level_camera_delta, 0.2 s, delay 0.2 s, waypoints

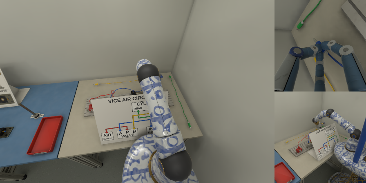R 190 674 700, 62 73 28, -67 68 -30, 2, tips 0 -4 144, 10 4 146, -11 5 145. Base. Head -8 50. Camera 736, 0 77 64, 100 0 0

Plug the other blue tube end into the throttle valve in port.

R500496499499500502498t500508495i485493491m515494492 B500500500 E500500
